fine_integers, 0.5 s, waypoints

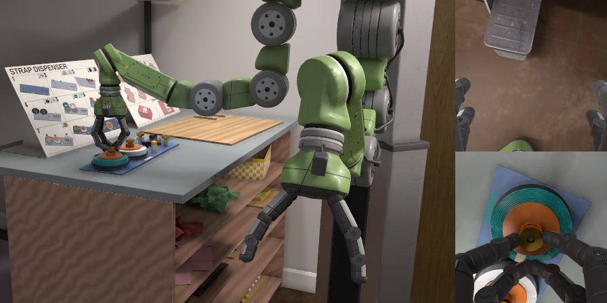R 465 -466 64, 0 -1 -100, 94 -34 0, 19, tips 17 -17 145, 18 18 145, -18 5 146, -18 -4 146. L 425 541 133, 30 30 -91, 82 -57 8, 126, tips 18 74 147, 18 -74 147, -18 -74 147, -18 74 147. Base. Camera 792 1107 449, -40 -89 -24, -91 40 3
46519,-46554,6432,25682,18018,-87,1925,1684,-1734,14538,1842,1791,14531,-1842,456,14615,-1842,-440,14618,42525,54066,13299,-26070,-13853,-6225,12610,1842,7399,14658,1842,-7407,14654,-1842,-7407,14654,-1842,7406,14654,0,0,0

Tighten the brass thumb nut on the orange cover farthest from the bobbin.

46715,-46611,6561,24905,19103,13,513,1619,-1738,14544,1842,1776,14630,-1842,356,14615,-1842,-340,14618,42555,54068,13285,-26128,-13715,-6239,12610,1842,7401,14657,1842,-7407,14654,-1842,-7407,14654,-1842,7409,14653,-30,-42,1
